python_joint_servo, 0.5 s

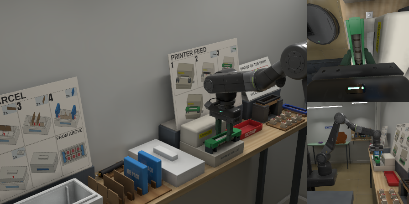R joints 10 36 70 0 73 -93, 588 -159 91, 0 0 -100, 99 -12 0, 39. Torso joints 372. Camera -147 1123 780, 60 -71 -35, -77 -64 -1
arm.servo_j([0.173, 0.636, 1.229, 0.000, 1.274, -1.623])
arm.gripper.move(0.039)
torso.move(0.372)

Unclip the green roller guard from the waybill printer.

arm.servo_j([0.170, 0.643, 1.058, 0.000, 1.440, -1.620])
arm.gripper.move(0.000)
